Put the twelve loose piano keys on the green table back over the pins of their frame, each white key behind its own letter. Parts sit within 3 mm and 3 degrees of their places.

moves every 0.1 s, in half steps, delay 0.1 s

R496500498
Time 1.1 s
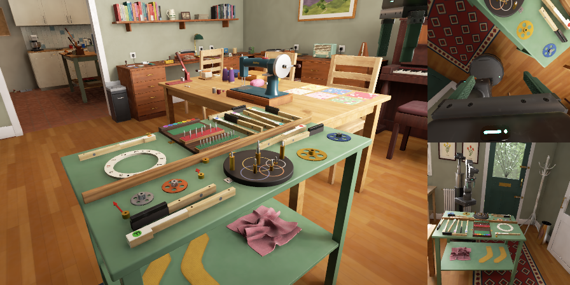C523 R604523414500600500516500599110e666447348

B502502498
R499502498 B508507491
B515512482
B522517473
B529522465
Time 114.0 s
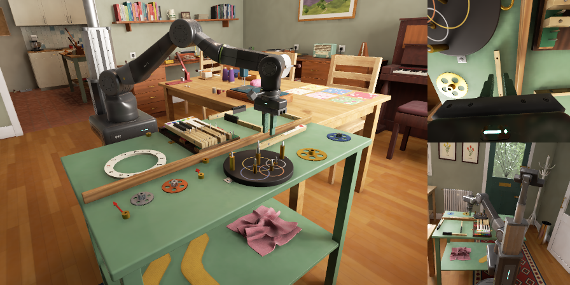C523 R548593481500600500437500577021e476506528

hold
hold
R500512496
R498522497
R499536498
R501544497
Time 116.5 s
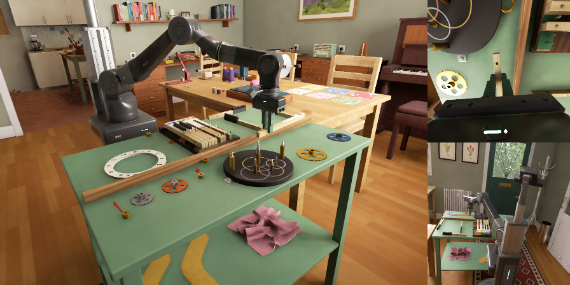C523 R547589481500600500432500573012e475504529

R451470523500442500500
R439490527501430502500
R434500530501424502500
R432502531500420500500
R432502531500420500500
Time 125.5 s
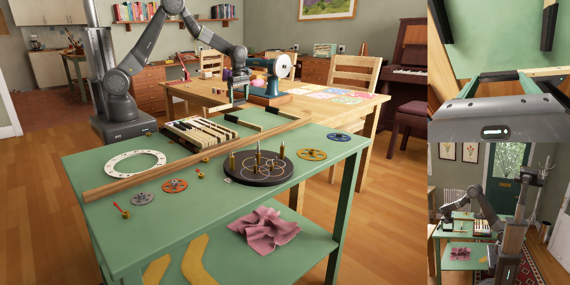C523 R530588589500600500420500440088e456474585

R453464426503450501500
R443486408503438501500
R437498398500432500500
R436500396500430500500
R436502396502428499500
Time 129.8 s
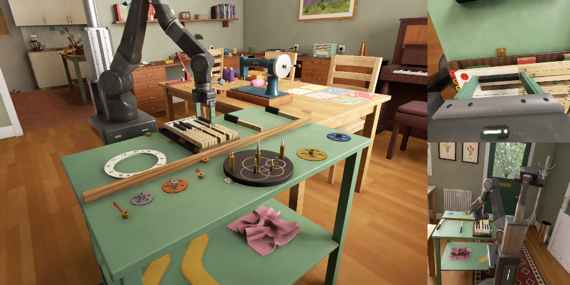C523 R489593525500600500558500419094e441462553

R519468516500498500503
R538478533
R561490555500498500500
R578500572500496500500
R588502580500494500500
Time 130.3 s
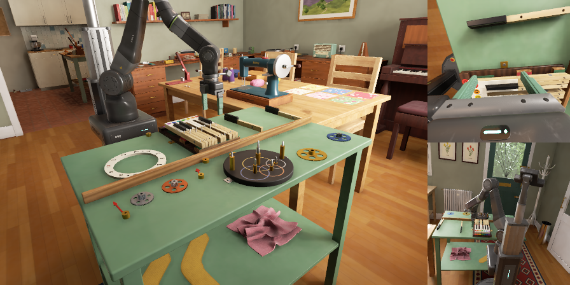C523 R499586535500600500560500420097e440461558

R588504580
R570512566502498499500
R548520546502496499500
R528526523
R511528507
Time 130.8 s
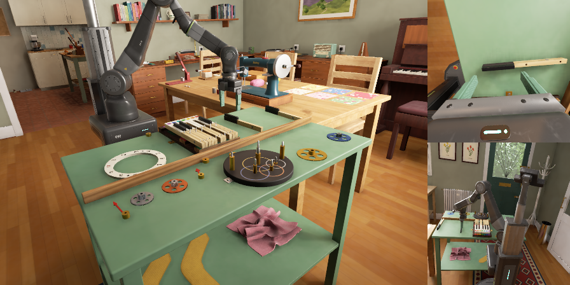C523 R518589553500600500563500422097e451468567

R503522498
R501516497
hold
hold
hold
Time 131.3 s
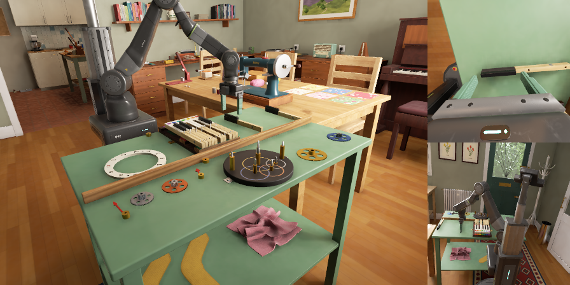C523 R519593554500600500563500422097e455470568

R499506498
R499514498
R499524498
R499528498
R501524497
R501516497
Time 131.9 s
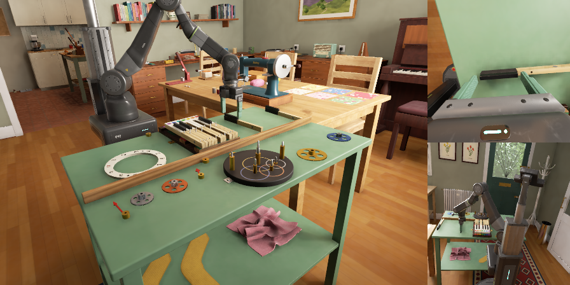C523 R518598554500600500563500422097e457472568

hold
R499504498
R499502498501502502460
R499502498501500502460
R501502497500500500460
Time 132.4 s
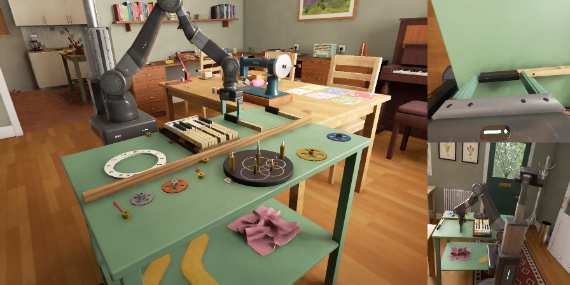C523 R519600554500600500562500422097e458473568

hold
hold
R499500498500500500490
R499500498500500500490
R501500497500500500490
hold
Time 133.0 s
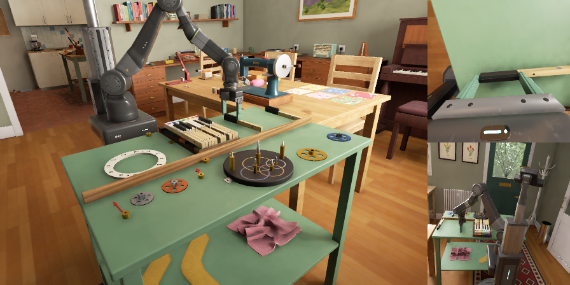C523 R519599554500600500562500422088e458473568

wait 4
R499488498
R498470497
R496444493
R493424488
R477424477
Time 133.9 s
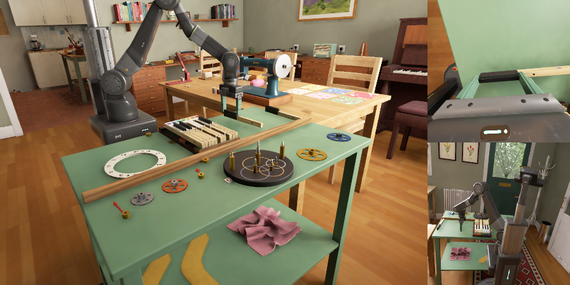C523 R518593553500600500562500422088e454470568

R459440459501502502500
R441464440
R425486426504502502500
R417496419504504502500
R414502419
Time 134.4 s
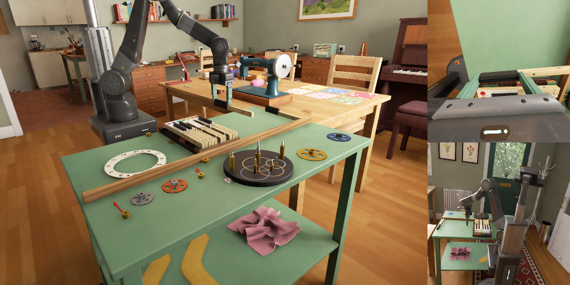C523 R505579541499600502561502421088e440461561

R420504424499504503500
R432504433501504502500
R449510449501502502500
R466514467
R485518483
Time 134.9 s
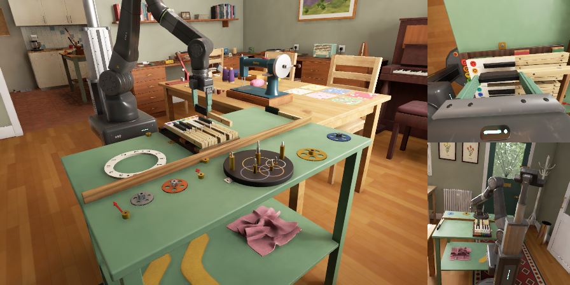C523 R485579522498600504559504419088e431457553

R496518493
R501514497
R501508497
hold
hold
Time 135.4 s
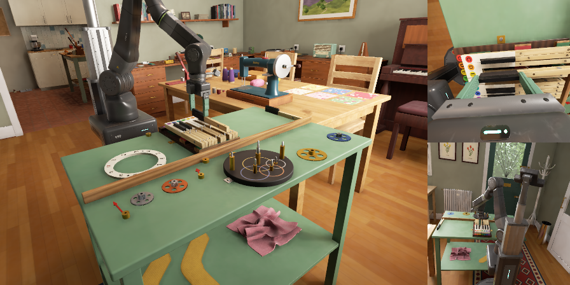C523 R483583520497600503559504419088e432458552

R501504497
R500510500
R500516500
R499520498
R501524497
R501526497
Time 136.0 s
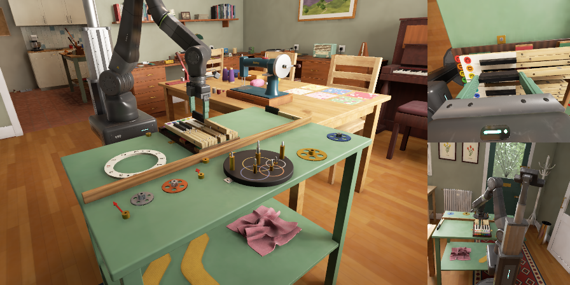C523 R483586520497600503559504419088e434459551

R499526498
R499524498496500498500
R500520500495500496500
R500514500495502496500
R501508497
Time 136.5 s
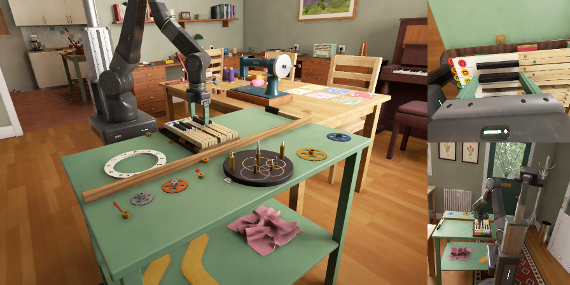C523 R483592521499600501559502419088e438461550

hold
hold
hold
R501502497500500500510
R499502498500500500506
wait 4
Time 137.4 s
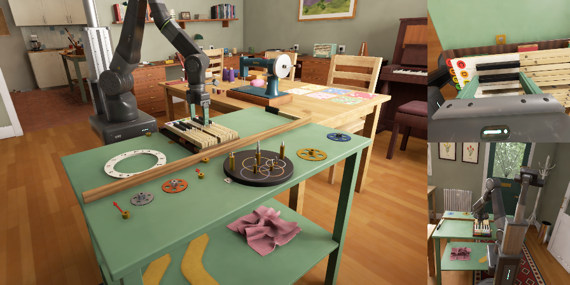C523 R483593521500600500558500419088e438461551

hold
hold
R501502497
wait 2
R501486497
R503470498
R513468506
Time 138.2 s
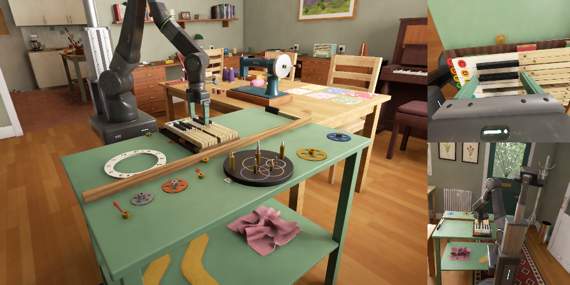C523 R483591521500600500558500419094e437460551

R526478517
R553490534
R577498547500500500503
R594502560500502500500
R604502568
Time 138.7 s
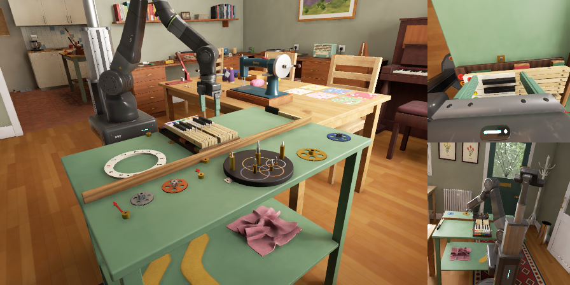C523 R497586530499600500558500418094e439461556

R609502570
R609502570502502499500
R609502570
R608502571502502499500
R608502571
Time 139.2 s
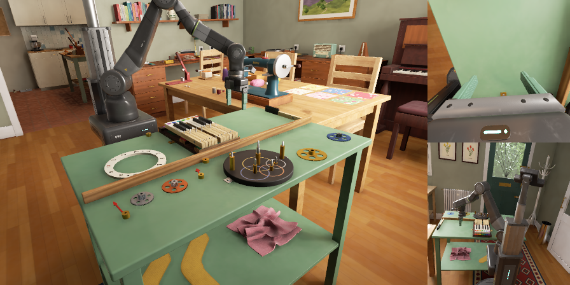C523 R527586550499600500556500417097e455471565

R609502570
R609502570502502499500
R607502569
R605504566501502497500
R597504561
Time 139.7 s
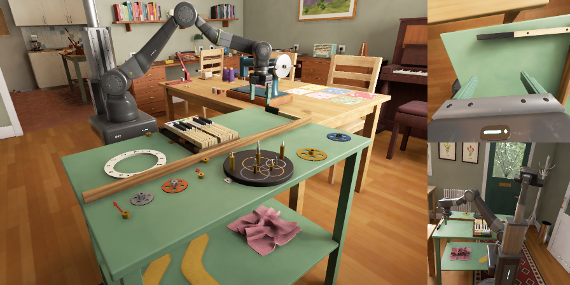C523 R557586571499600500555501417097e472488575

R575510548
R553518531
R530526515
R512528504500502500500
R503520498
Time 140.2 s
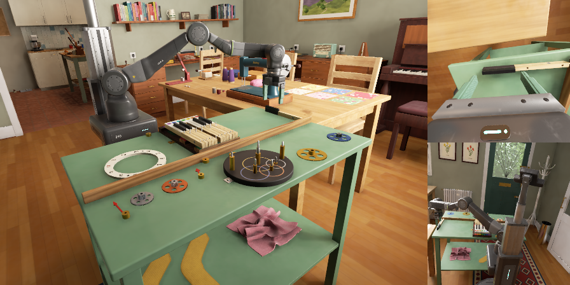C523 R572591581500600500555500416097e483508582

R501514497
hold
hold
hold
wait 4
R498506497
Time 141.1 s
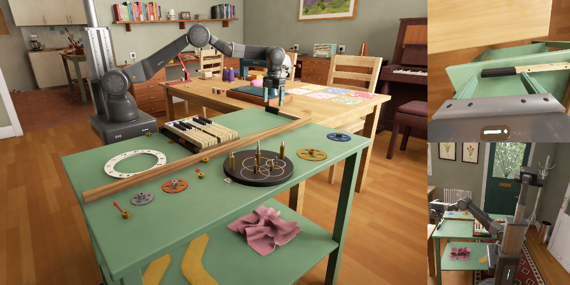C523 R572593581500600500554500416097e484510582

R498512497
R501520497
R502528499
R501526497
R499516498
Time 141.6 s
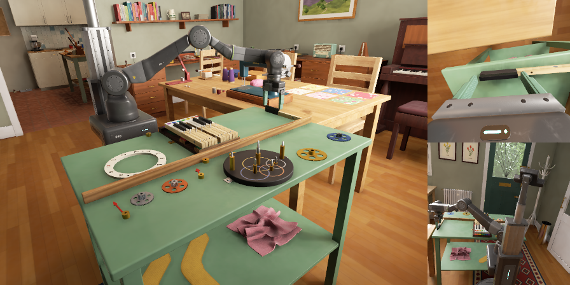C523 R572598581499600500554500416097e485511582

R499508498
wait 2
R501500497500500500460
R501500497500500500460
R501500497502500499460
hold
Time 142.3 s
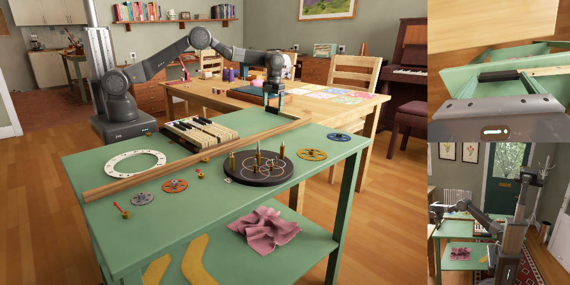C523 R572599581500600500554500416097e485512582

hold
R499502498500500500490
R499502498500500500490
R499502498500500500490
hold
hold
R501502497
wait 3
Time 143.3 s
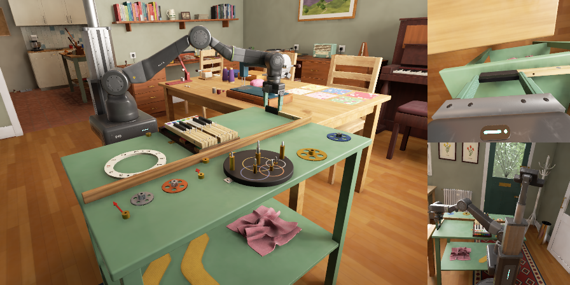C523 R572599581500600500554500416088e485512582

hold
hold
R501504497
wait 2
R501486497
R499464498
R494434494
R485418486
R464422470500498500500
R439444457
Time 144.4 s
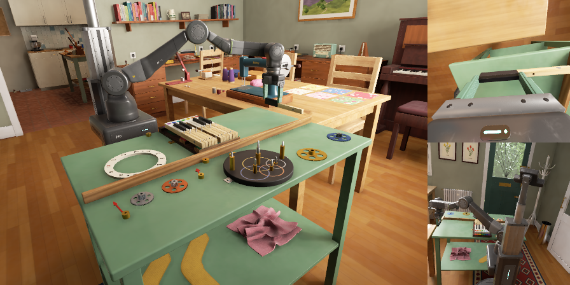C523 R571586580500600500554500416088e482505581

R416470441
R400490430501498502500
R392498425
R391500423
R392502425501498502500
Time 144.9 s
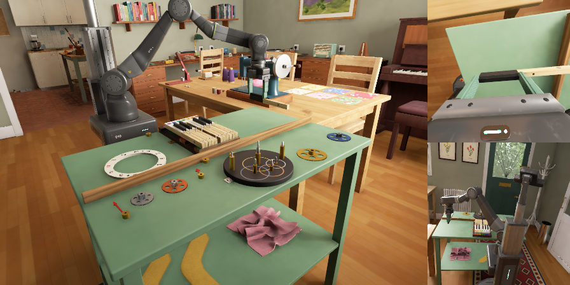C523 R547578564500600501556501417088e465480572

R392502425
R392500425
R392500425501498502500
R392502425
R394502424501498502500
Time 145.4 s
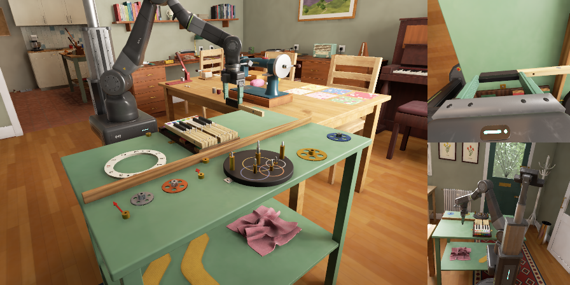C523 R517578543499600502557502418088e447465562

R392500425
R392500425499498503500
R398502426
R406504433501500502500
R424508447501500502500
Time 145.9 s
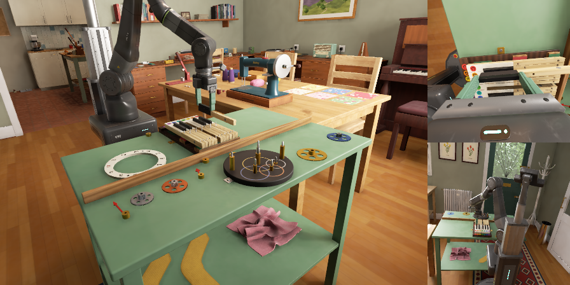C523 R487578523499600503558503419088e431457554

R449512461
R474516476
R492518491
R498516497
R501510497
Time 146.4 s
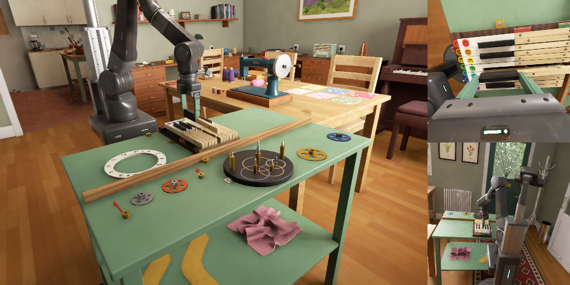C523 R475582514498600504558504419088e427456549

R501506497
hold
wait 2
R502504499
R503508501
R502516499
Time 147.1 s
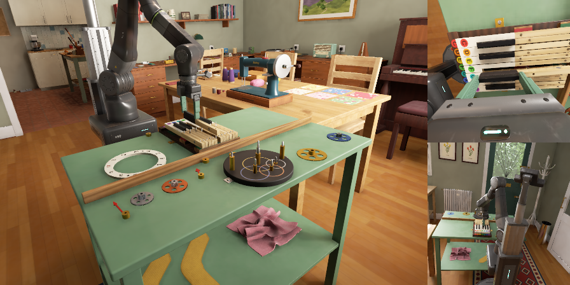C523 R475583514498600503558504419088e428456549

R501522497
R501524497
R501524497
R501526497
R501526497496500498500
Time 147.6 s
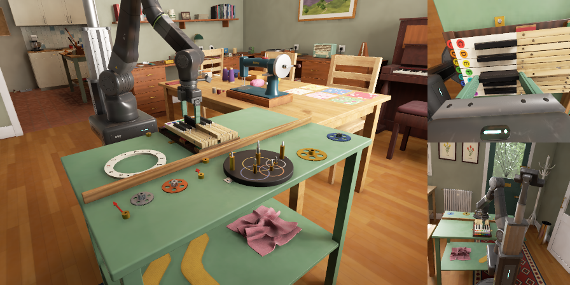C523 R475588514498600504558504419088e432458548

R502520499495500496500
R502514499495500496500
R499508498
hold
hold
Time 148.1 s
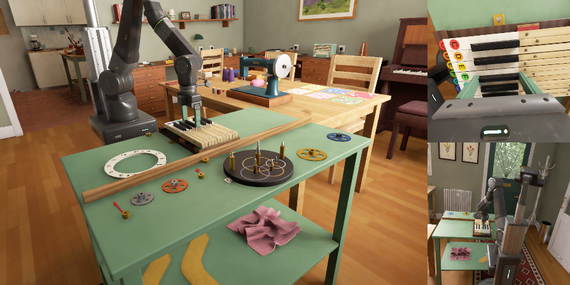C523 R475593515500600500558500419088e434459547

hold
R502502499500500500510
R502502499500500500505
hold
hold
hold
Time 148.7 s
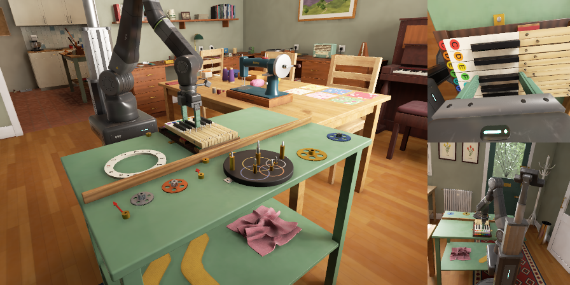C523 R475593515500600500558500419094e434459547

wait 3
R501490497
R501476497
R499454498
R496434500500500500516
R484420508
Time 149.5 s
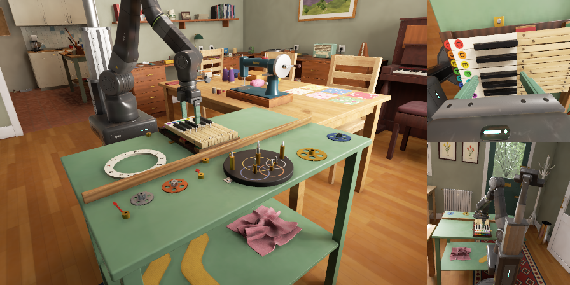C523 R475587515500600500558500419093e430457549

R470418516
R456432524
R449450528
R459472522
R475490513
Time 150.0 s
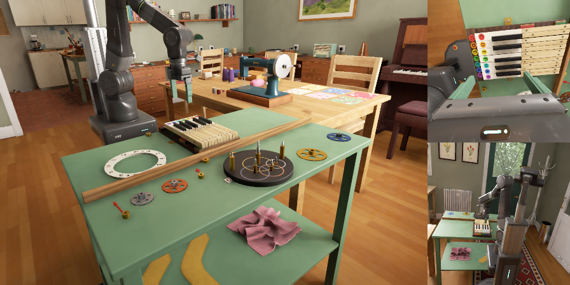C523 R465567520501600500558500419109e408449559

R489500504
hold
hold
hold
hold
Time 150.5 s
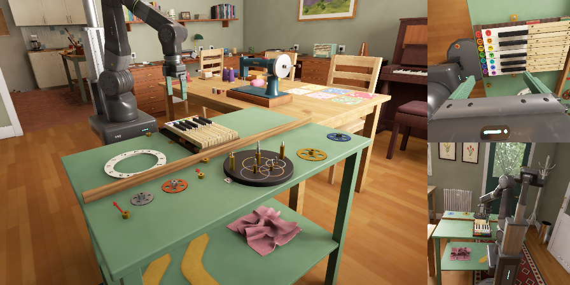C523 R462565522500600500558500419109e404448560

hold
hold
hold
hold
hold
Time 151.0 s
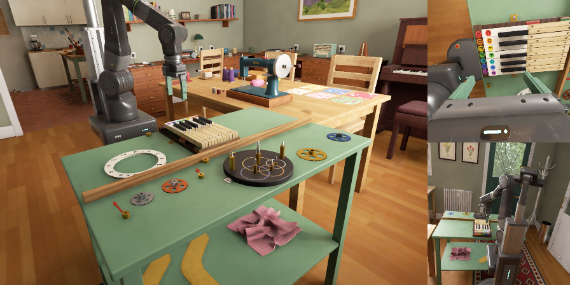C523 R462565522500600500558500419109e404448560

done
